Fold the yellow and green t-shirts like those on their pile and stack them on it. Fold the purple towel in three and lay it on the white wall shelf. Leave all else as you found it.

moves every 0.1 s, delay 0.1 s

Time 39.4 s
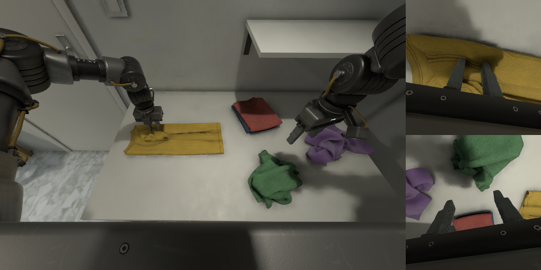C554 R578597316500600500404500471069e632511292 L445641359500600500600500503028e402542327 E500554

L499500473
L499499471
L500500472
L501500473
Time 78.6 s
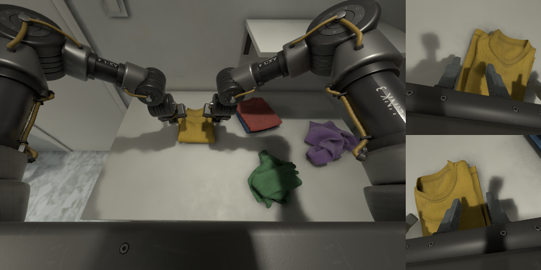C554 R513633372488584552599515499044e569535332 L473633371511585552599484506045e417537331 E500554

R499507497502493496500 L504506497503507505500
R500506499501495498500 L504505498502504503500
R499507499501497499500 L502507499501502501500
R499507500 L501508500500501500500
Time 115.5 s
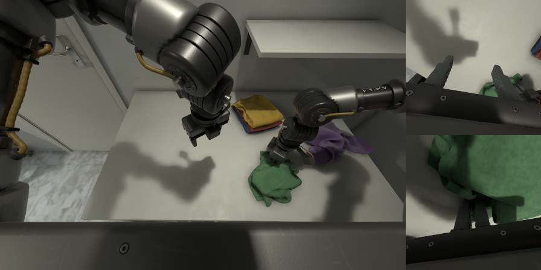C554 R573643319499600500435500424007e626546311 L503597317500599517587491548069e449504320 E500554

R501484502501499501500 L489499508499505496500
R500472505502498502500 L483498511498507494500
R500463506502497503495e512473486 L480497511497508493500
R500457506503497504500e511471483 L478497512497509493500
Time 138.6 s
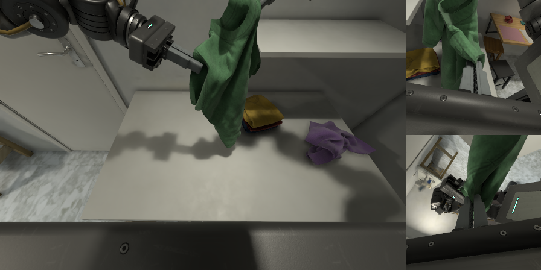C554 R524523337423562486558559444004e622500294 L500542328588545483481500402002e381519309 E500554

R509516500507499506500 L495479507503494517500
R508519499507498507500 L493477508502493517500
R507521499508498507500 L492477508502492518500
R507521500508498507500 L492478508502492518500
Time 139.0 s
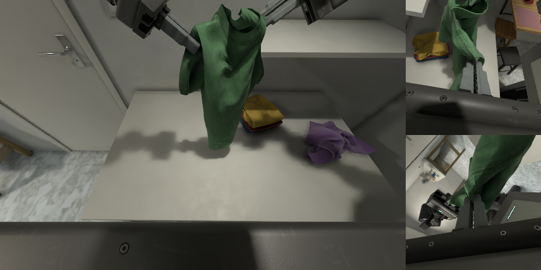C554 R527531336417556491553570452004e630508293 L498533331575566493490500400002e388501304 E500554

R506518500508498506500 L494480506501493516500
R505514500508497506510 L495484504501495513500
R504510500508497505505 L497490502501496511500
R503507500507498504523 L498494501500497508500
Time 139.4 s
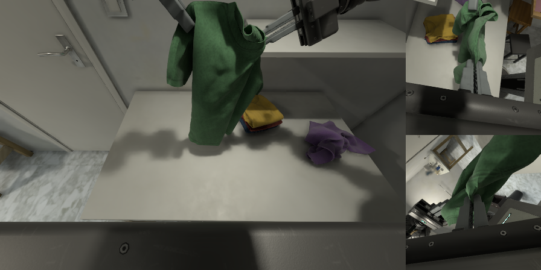C554 R529537337413550494548579462012e635515291 L496527333561579499499500400002e397488298 E500554

R503504500507498503500 L500496500500498506500
R503503500507498503527 L500496500500499506500
R503502500507498503500 L500497500500499506500
R503503500507498503509 L500497500500499505500
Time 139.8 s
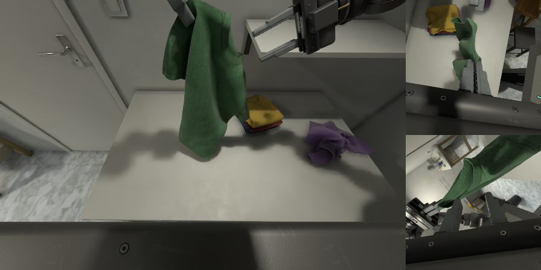C554 R531538337411546496545584472044e638518290 L496525333554584500501500400002e404483296 E500554

R504503500508498503500 L500497499500499504500
R505504500509498503500 L499496500500498505500
R507504499510497503500e508505492 L499496501500498506500
R509505498512496504500e509506490 L500496501500497506500
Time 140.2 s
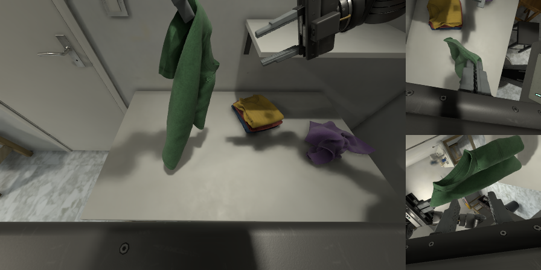C554 R533540337410543499543589484050e641521287 L495524333548588501503500400002e409479294 E500554

R512506498514496505500 L500495502500497506500
R514508498514495505500 L498494502499497507500
R516508498515495504500 L498493503499496507500
R517508498516495505500 L498494504500496507500
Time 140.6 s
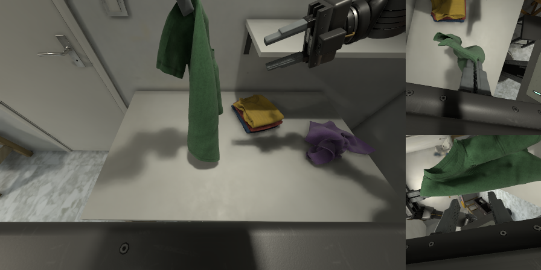C554 R538543336407537501537593506050e645525282 L495521334539592502508499400002e416474290 E500554

R518509497517495505500 L497494504500496507500
R518510497517494505500 L497494503500496507500
R517510497518494504500 L498495503499496506500
R515510498517494504500 L498496503499497505500
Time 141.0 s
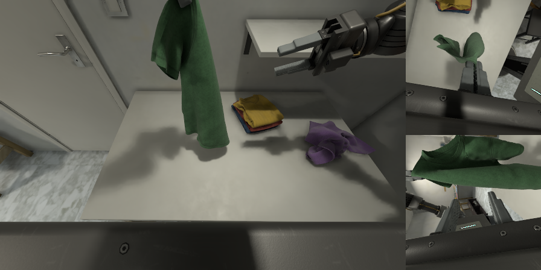C554 R546547335405530502529590531050e650532277 L494519336531595504513500401002e425470286 E500554

R512510498517494504500 L497496503500498504500
R510511499517495504500 L497497502500498503500
R507511498517496504500 L499498501500499502500
R505511498516496503500
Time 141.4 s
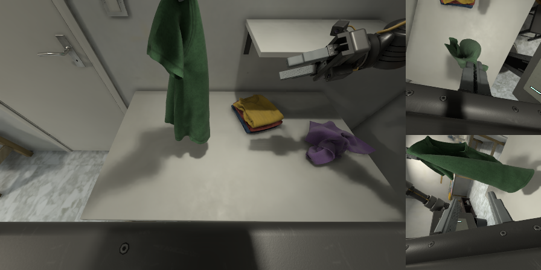C554 R550551334403525502521581555050e653537273 L493518337526596504516500401002e430468284 E500554

R504512499516496503500e503505496
R503514499517497503500e502504496
R502515498518497503500
R502516498519497503500
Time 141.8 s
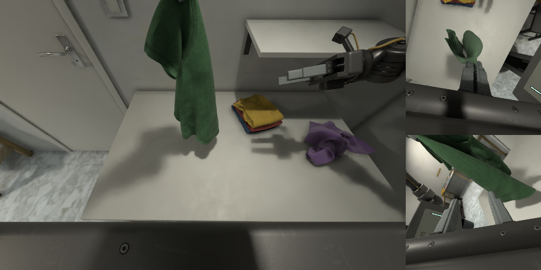C554 R552557333402520502515566574050e654539271 L493518337526596504516500401002e431468284 E500554

R502517498519498504500 L500499500
R502517498519498504500
R501517498518498504500
R501518498518499503500
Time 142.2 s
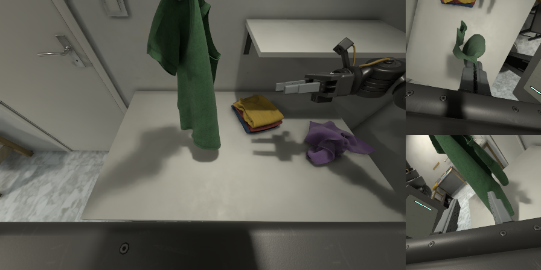C554 R552564333401514504510544589050e654543270 L493518337526597504516500401002e431468284 E500554

R501518498518499503500
R501516498518499503500
R501515498516499503500
R501515498515499503500
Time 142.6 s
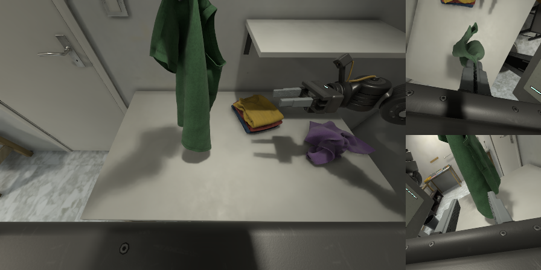C554 R553571332401509505507521598050e655547270 L493518337526596504516500401002e431468284 E500554

R500513499513499503500
R500511499512499503500
R500510499510499502500
R500508499507499501500
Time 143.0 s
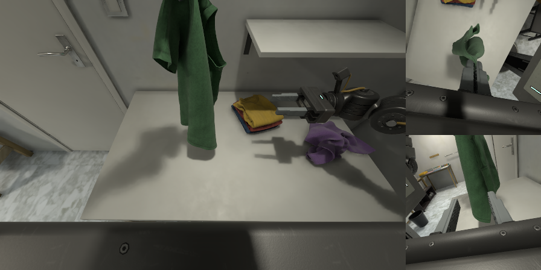C554 R553576331400504505505503600050e655550271 L493518337526596504516500401002e431468284 E500554

R500504499504500501500
hold
R500500500500500500500
R500500500
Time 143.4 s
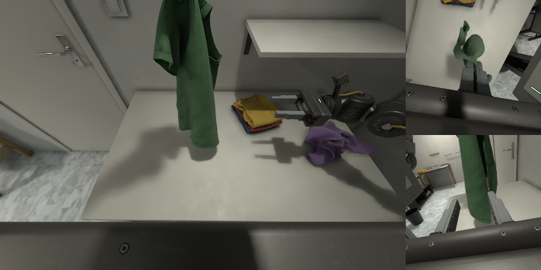C554 R553577331400503505505500600050e654550271 L493518337526596504516500401002e431468284 E500554

hold
hold
hold
hold
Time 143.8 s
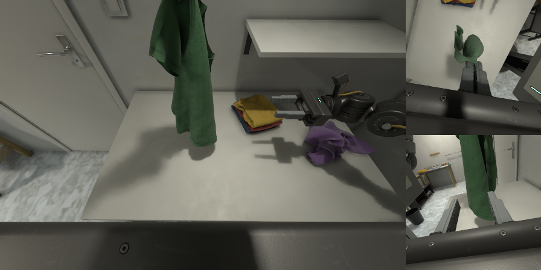C554 R553577331400503505505500600050e654550271 L493518337526596504516500401002e431468284 E500554

hold
hold
hold
hold
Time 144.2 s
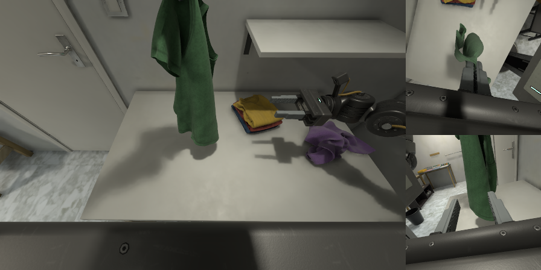C554 R553577331400503505505500600050e654550271 L493518337526596504516500401002e431468284 E500554

hold
hold
hold
hold
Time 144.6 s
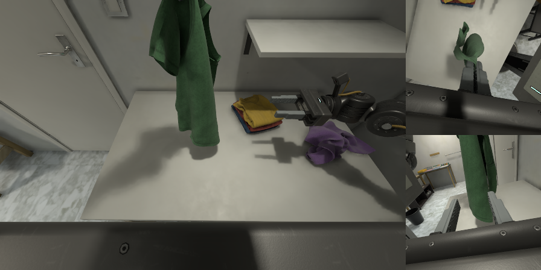C554 R553577331400503505505500600050e654550271 L493518337526596504516500401002e431468284 E500554

hold
hold
hold
hold
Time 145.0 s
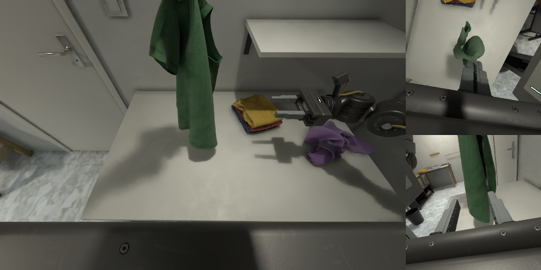C554 R553577331400503505505500600050e654550271 L493518337526596504516500401002e431468284 E500554

hold
hold
hold
hold
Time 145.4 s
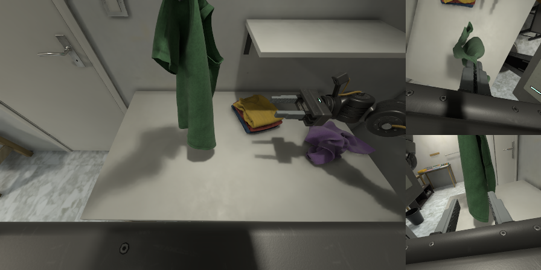C554 R553577331400503505505500600050e654550271 L493518337526596504516500401002e431468284 E500554

hold
hold
hold
hold
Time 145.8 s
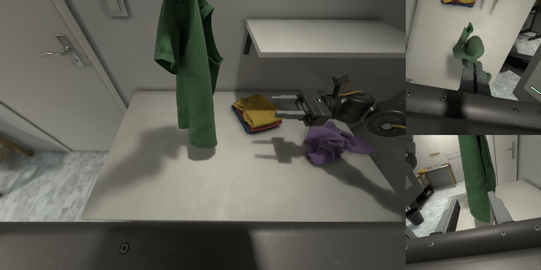C554 R553577331400503505505500600050e654550271 L493518337526596504516500401002e431468284 E500554

hold
hold
hold
hold
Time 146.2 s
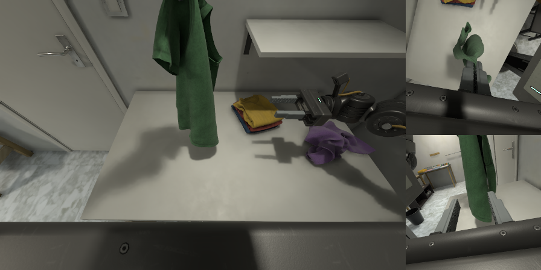C554 R553577331400503505505500600050e654550271 L493518337526596504516500401002e431468284 E500554

hold
hold
hold
hold
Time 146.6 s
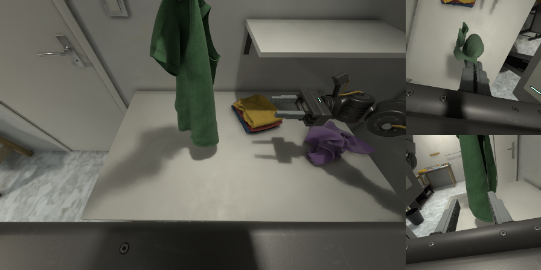C554 R553577331400503505505500600050e654550271 L493518337526596504516500401002e431468284 E500554

hold
hold
hold
hold
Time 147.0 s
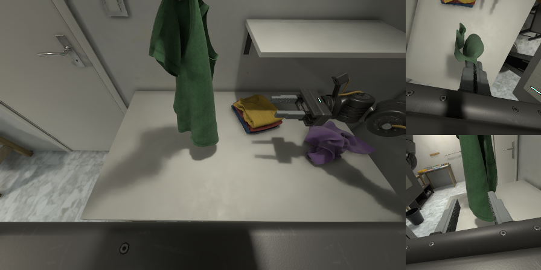C554 R553577331400503505505500600050e654550271 L493518337526596504516500401002e431468284 E500554

hold
hold
hold
hold
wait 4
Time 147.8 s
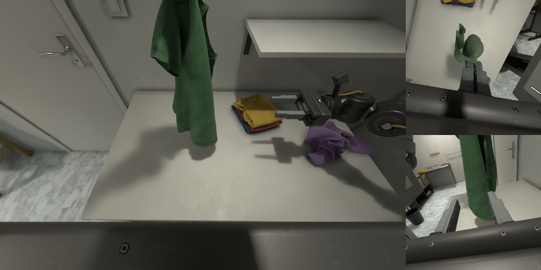C554 R553577331400503505505500600050e654550271 L493518337526596504516500401002e431468284 E500554

hold
hold
hold
hold
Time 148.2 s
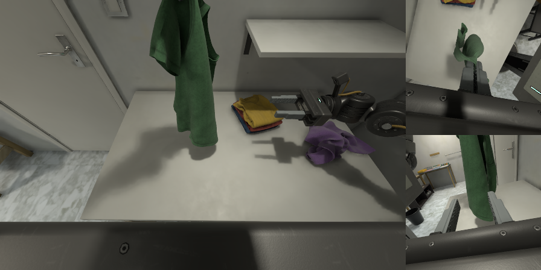C554 R553577331400503505505500600050e654550271 L493518337526596504516500401002e431468284 E500554

hold
hold
hold
hold
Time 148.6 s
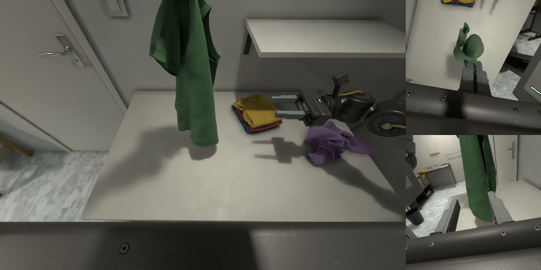C554 R553577331400503505505500600050e654550271 L493518337526596504516500401002e431468284 E500554

hold
hold
hold
hold
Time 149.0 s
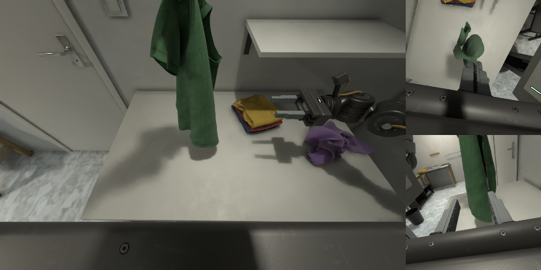C554 R553577331400503505505500600050e654550271 L493518337526596504516500401002e431468284 E500554

hold
hold
R493499503
R486498506500501500497e495496514
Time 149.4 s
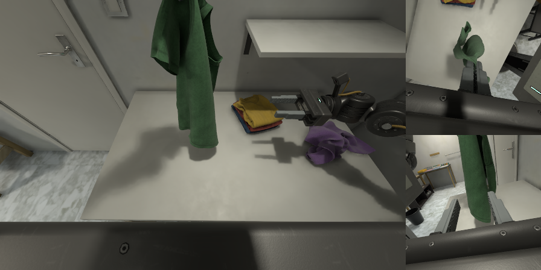C554 R551577332400503505505500600050e654550272 L493518337526597504516500401002e431468284 E500554

R480498508500502500500
R476497510
R473497512500502500500
R471497513500503500497
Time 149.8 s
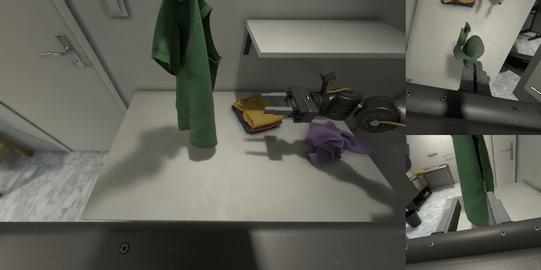C554 R543576336400503507507500600047e650549281 L493518337526596504516500401002e431468284 E500554

R469497513500504500500
R469497513500503500500
R469496513500503500500e483497527
R471497513500503500497e482496526
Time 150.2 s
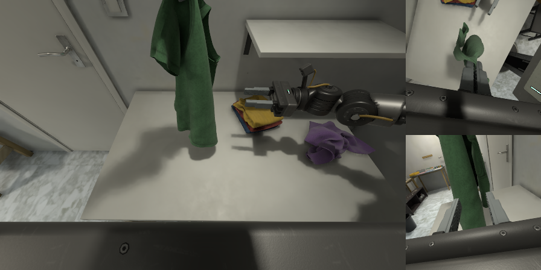C554 R530575342401503511511500599044e644550291 L493518337526597504516500401002e431468284 E500554

R473497512500503500500
R477498510
R482497508500502500500
R486498506
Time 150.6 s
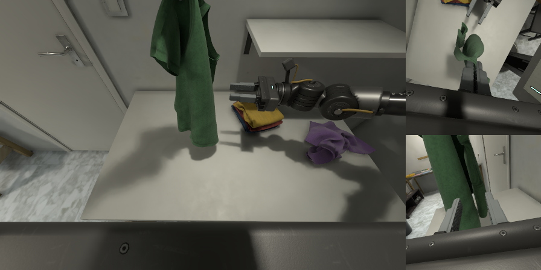C554 R521574346401504514514500599041e638548300 L493518337526596504516500401002e431468284 E500554

R492499503
hold
R500500500
hold
